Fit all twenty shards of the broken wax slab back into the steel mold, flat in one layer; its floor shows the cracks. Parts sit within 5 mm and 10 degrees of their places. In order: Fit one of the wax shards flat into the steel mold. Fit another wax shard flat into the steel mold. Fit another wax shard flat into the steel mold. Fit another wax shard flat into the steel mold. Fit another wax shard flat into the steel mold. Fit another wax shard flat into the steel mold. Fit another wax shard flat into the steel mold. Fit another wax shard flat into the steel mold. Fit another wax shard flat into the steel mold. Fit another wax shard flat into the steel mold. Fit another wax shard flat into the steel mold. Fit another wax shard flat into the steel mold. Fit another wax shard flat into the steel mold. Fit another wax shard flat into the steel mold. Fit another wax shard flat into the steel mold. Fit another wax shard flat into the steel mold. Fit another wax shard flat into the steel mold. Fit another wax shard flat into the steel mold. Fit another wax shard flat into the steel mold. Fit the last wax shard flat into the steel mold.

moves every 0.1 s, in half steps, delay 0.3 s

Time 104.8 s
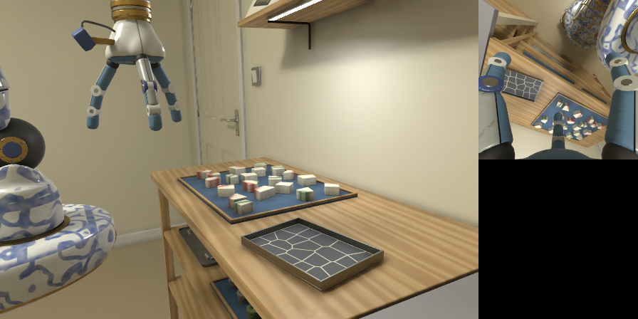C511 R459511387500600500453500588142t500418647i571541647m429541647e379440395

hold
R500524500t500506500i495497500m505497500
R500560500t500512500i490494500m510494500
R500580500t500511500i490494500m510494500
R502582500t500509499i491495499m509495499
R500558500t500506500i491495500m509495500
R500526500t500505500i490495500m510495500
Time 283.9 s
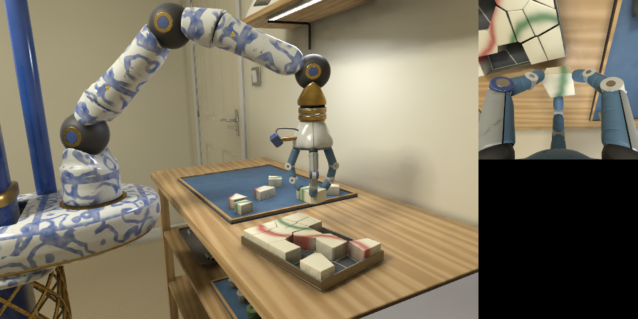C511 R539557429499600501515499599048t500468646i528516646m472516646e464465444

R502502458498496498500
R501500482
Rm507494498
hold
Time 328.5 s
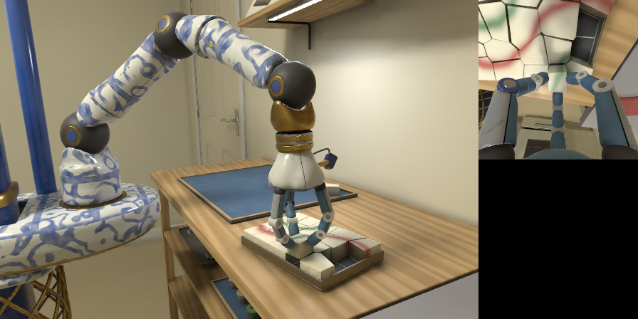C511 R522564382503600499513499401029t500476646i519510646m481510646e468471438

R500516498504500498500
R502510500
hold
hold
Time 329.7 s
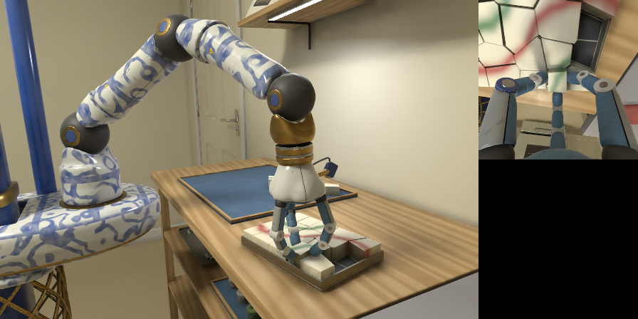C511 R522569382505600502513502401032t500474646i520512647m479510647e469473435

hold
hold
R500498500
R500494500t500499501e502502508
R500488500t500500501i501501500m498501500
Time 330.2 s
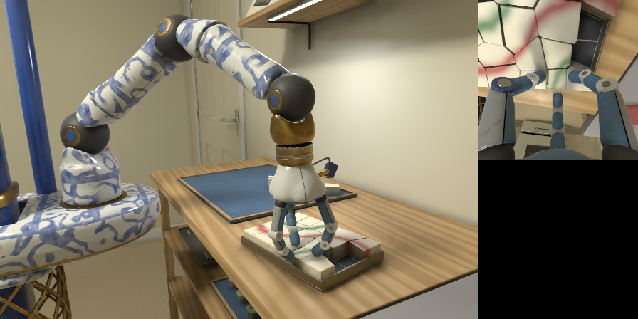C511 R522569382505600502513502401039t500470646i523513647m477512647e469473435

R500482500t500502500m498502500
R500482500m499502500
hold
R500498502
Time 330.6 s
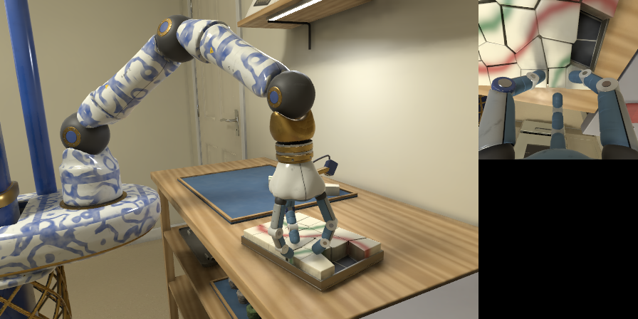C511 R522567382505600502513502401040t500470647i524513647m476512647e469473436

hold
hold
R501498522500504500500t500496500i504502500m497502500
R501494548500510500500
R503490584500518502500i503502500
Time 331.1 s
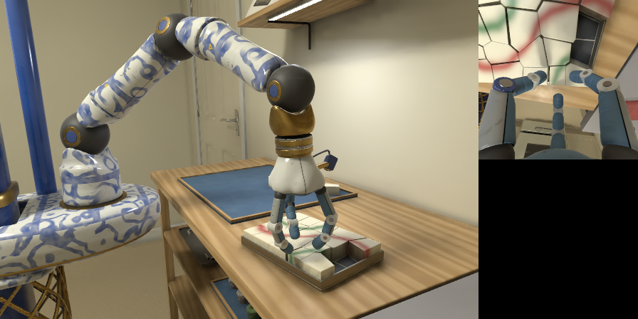C511 R522566382505600502513502401040t500471646i524514647m475514647e469472437

R504486608500524502500
R505486624500528502500
R504486630502528502500
R504490632502528504500
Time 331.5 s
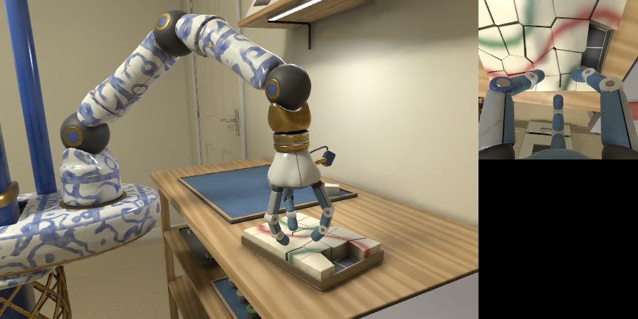C511 R522565389505600502508502400047t500468646i527515647m473516647e467468443

R504496630502528504500
R504500630502528502500
R504500630502528502500
R504500632502530502500
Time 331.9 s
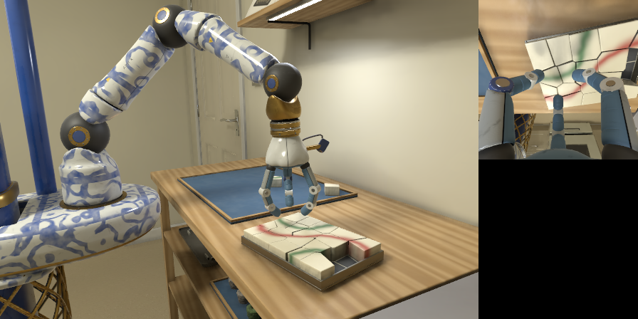C511 R523562418504600501486501401048t500468646i528516647m473516647e462462460

R504500630502528502500
R504500628500528502500
R504500630500528502500
R504500632502528502500e482518569
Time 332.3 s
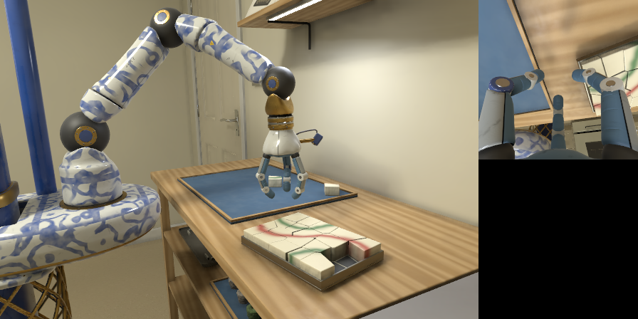C511 R524562445503600500465501406048t500468646i528516647m473516647e457460475

R504502628502528502500
R504508630502528502500
R504512630500528502500
R505514624500528502500
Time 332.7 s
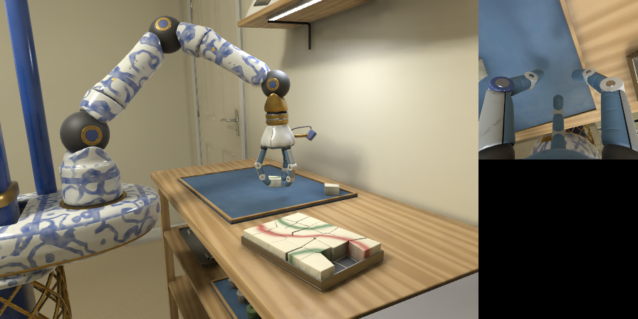C511 R525562472501600500447501415048t500468646i528516647m473516647e453462489

R503514616500526500500
R501512588502518500500
R500506560502512500500
R502502528
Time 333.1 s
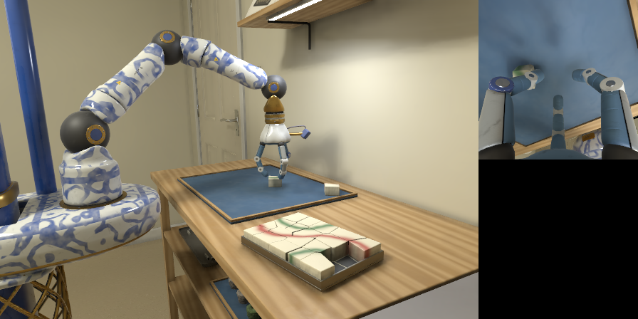C511 R526564499500600499431499428048t500468646i528516647m473516647e451469502

R502500508
hold
hold
R500500500
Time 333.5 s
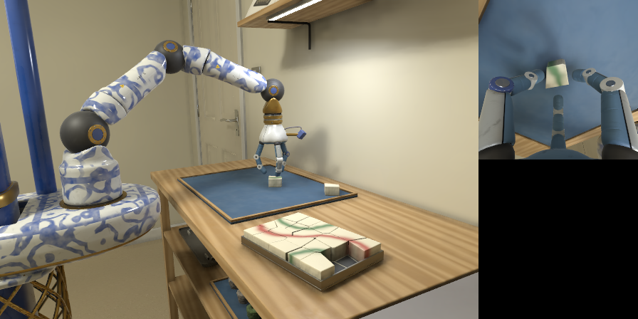C511 R526566513499600499424499435048t500468646i528516647m473516647e450474507

hold
R502506500
R502514500
R502524500
R500528500
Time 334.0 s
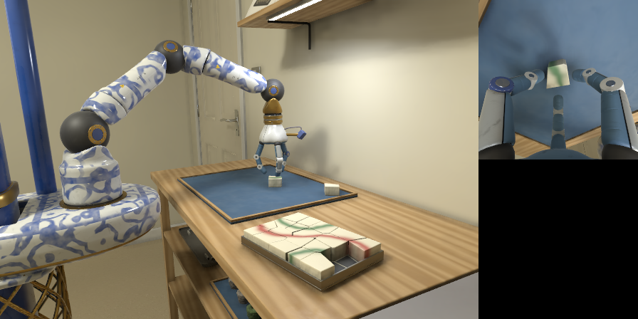C511 R526566513499600500424499435048t500468646i528516647m473516647e450474507

R500520500
hold
hold
hold
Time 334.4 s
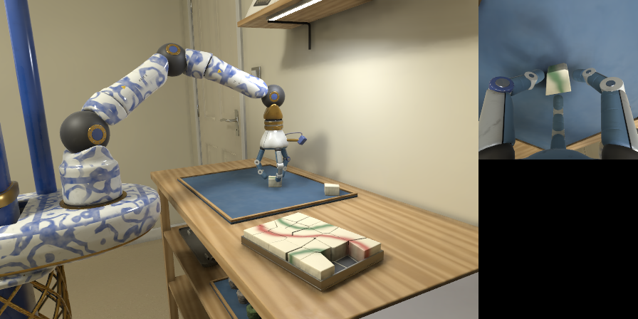C511 R526571513499600500424499435048t500468646i528516647m473516647e451476508

Rt500505500i495497500m505497500
hold
Rt500505500m505497500
Rt500505500i495497500m505497500
Rt500502500i497498499m503498499
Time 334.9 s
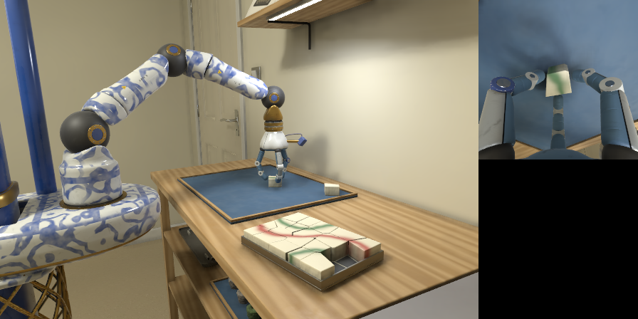C511 R526571513499600500424499435043t500470646i526515647m475515647e452476508

Rt500504498i493496497m507496497
Rt500506497i491495496m509495496
hold
R500492500
R500482500
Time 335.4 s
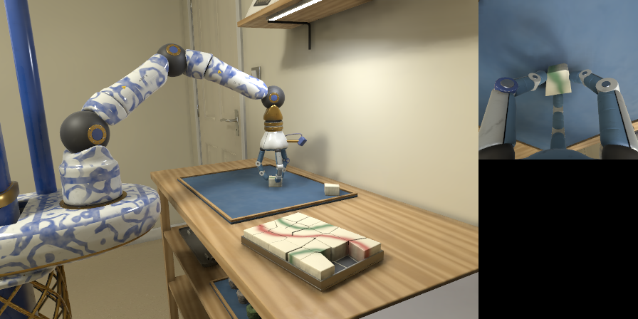C511 R526571513499600500424499435037t500473647i523513647m477513647e452476508

R498466500
R498452498
R501454486500494500500
R504470464500484500500
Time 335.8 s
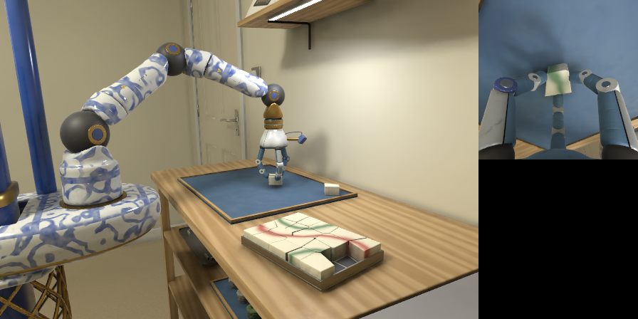C511 R526569513499600500424499435037t500473646i523513647m478513647e451476508

R506482432500468500500
R508482400500452500500
R509478378500442500500
R510478368498436502500
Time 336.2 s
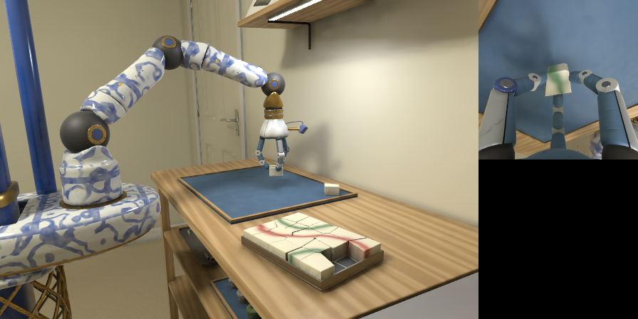C511 R526561509500600500430500429037t500473646i523513647m478513647e450471505

R512482364498434500500
R512490364500434500500
R510496364500434500500
R510498366498436500500
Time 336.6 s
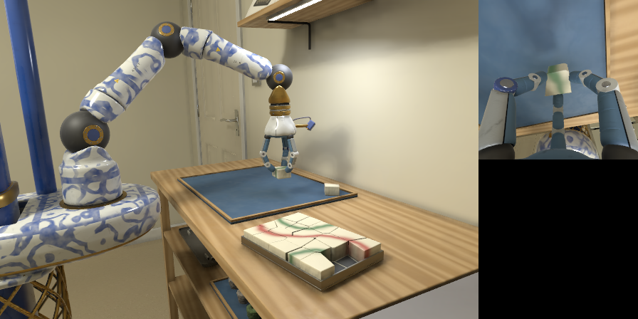C511 R529557484500600500465500406037t500473646i523513646m478513647e453464492

R510500366498436500500e528502436
R510500366498434500500i493494497e528508434
R510500366500434500500e528510428
R510498366500436500500
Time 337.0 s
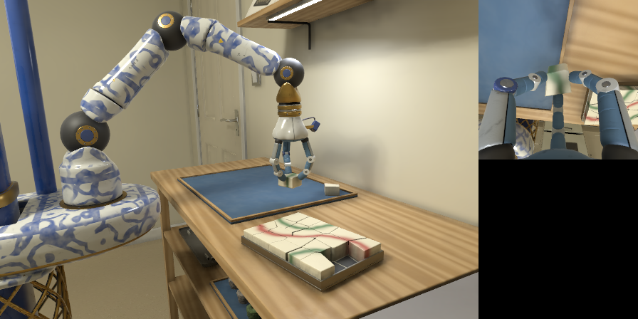C511 R531556456500600500512500401037t500473646i523513646m478513647e458461477

R510498366498436500500
R510500368498434500500
R510504368500434500500
R510510368500436500500
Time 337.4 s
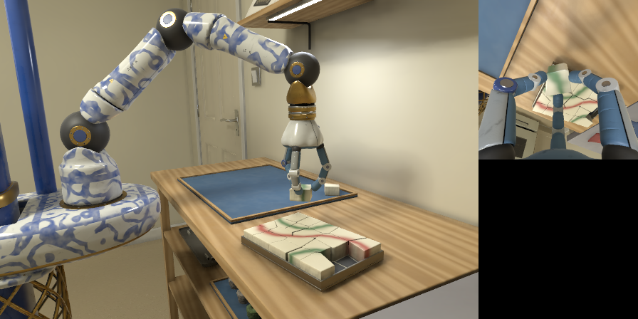C511 R533556431500600501551501414037t500473646i523513647m478513646e464463462

R510512370500436498500
R509512376498438498500
R508510394498448498500
R506506424498462500500
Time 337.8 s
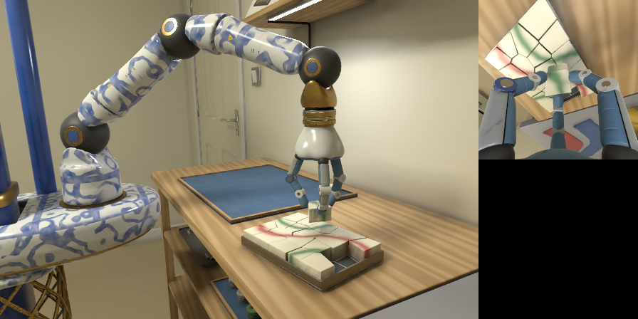C511 R536557400499600501587501451037t500473646i523513647m478513646e469470444

R505502456500478500500
R501500482
R500500496t500504499i495497498m504497498
R500500502498500498500
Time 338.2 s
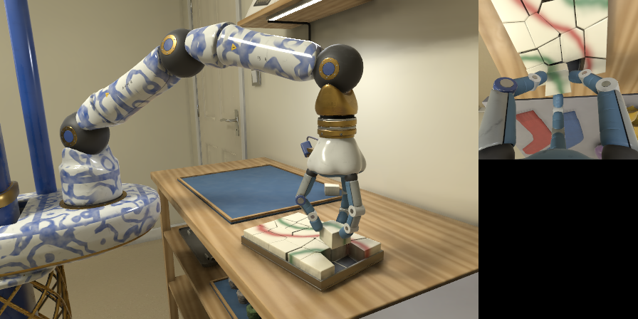C511 R537559380499600501599501483037t500473646i523513647m478513646e472481427

hold
hold
hold
R502510500498498498500
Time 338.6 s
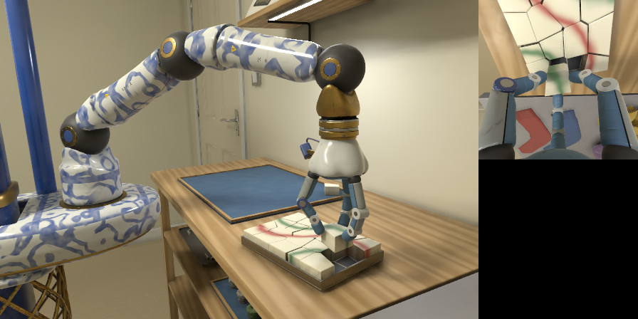C511 R537559379500600501599500485037t500472646i523513647m478512646e472483425

R502520500496494498500
R500522500
R500516500
hold
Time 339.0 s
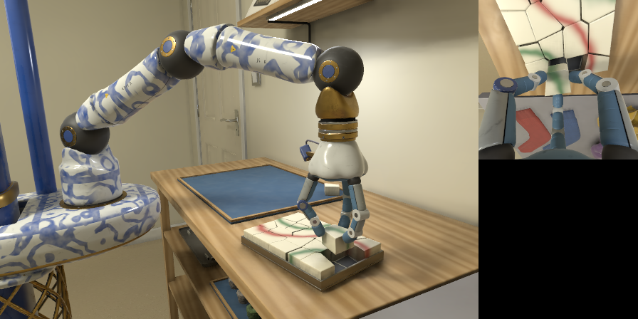C511 R538561379501600500599499486037t500472646i523513647m477512646e472482426

R500502500
hold
hold
R500500498504500502500
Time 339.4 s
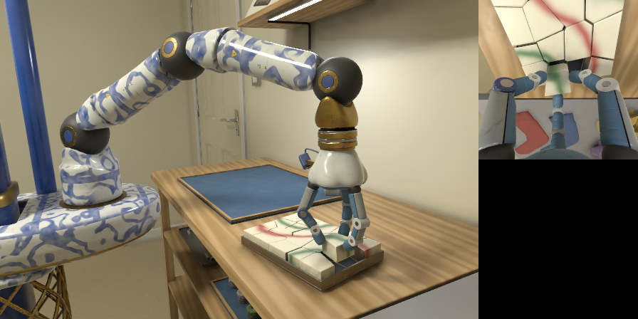C511 R538564379501600499599499488037t500472646i523513646m477512646e473483426

R502502498510500505500
R500508498
R500510500504500502500
R498514502506500502500
R498516500508500504500
